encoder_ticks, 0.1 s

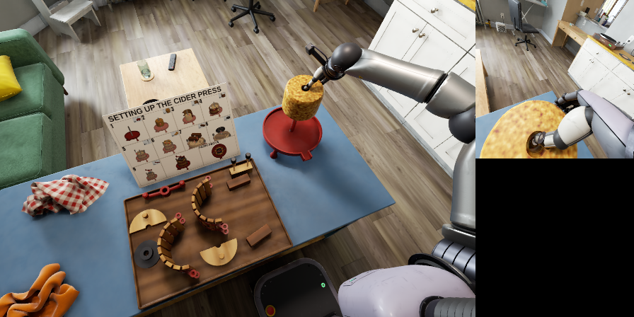R joints 126 27 45 67 102 62 -76, 669 -182 297, 25 36 -90, 49 -85 -21, 49, tips 13 8 105, 17 69 105, 3 71 106, -11 68 102. Torso joints 729. Base. Camera 203 265 850, 46 -18 -87, -37 -93 0
3483,2353,2564,2816,3206,2752,1181,49,13,8,105,17,69,105,3,71,106,-11,68,102,729,0,0,2048

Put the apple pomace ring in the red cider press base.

3480,2356,2576,2807,3224,2762,1163,35,16,19,104,17,61,105,3,63,104,-11,65,102,730,0,0,2048
